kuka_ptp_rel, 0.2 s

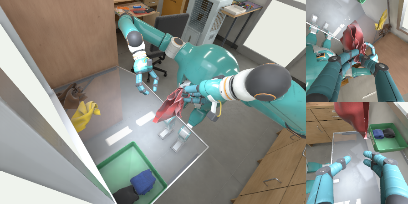R joints 120 88 -67 122 125 -52 70, 453 -74 1072, 18 72 -67, 98 -19 6, 31, tips 0 -24 146, 12 23 147, -12 23 147. L joints 143 73 -75 81 -36 91 4, 472 108 1214, -7 -61 -79, 64 -63 43, 0, tips 0 7 146, 12 -3 147, -12 -3 148. Torso joints 378. Base. Camera 814 228 1574, -50 -38 -78, -71 69 12

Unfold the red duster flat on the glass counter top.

R: GRIP(30.4)
L: PTP_REL {A1 -0.65, A2 -0.71, A3 1.32, A4 0.27, A5 -1.80, A6 1.30, A7 -6.71}
